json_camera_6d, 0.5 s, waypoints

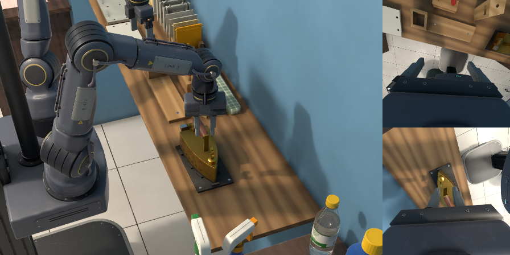R 38 9 1489, 1 75 66, -100 5 -4, 30. L -162 -302 1730, 1 75 66, 48 57 -66, 110. Base. Camera 2018, -1 -75 -66
{"right": {"position": [0.038, 0.009, 1.489], "rotation": [0.060, 0.659, -0.749, -0.998, 0.050, -0.036], "gripper": 0.030}, "left": {"position": [-0.162, -0.302, 1.730], "rotation": [0.875, -0.322, 0.360, 0.483, 0.575, -0.661], "gripper": 0.110}, "base": [0.000, 0.000, 0.000]}

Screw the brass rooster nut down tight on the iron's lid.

{"right": {"position": [0.014, -0.009, 1.463], "rotation": [0.056, 0.656, -0.752, -0.998, 0.042, -0.038], "gripper": 0.109}, "left": {"position": [-0.161, -0.301, 1.730], "rotation": [0.875, -0.322, 0.360, 0.483, 0.575, -0.661], "gripper": 0.110}, "base": [0.000, 0.000, 0.000]}
